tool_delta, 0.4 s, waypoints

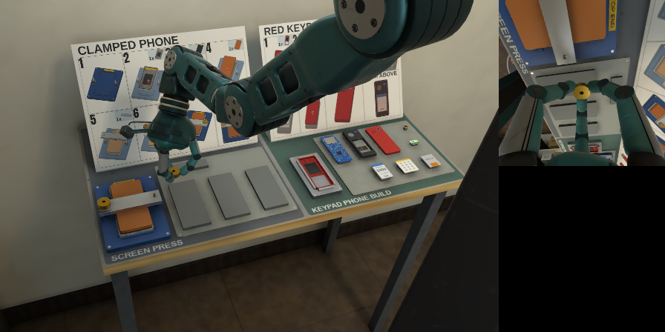R -119 748 799, 0 100 0, 30 0 95, 22, tips 0 -20 152, 17 10 152, -16 9 152. Base. Camera 818, 4 67 74, 100 -7 0

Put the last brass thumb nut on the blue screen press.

R524455503501500473485t500509496i488493494m511493494 B500500500
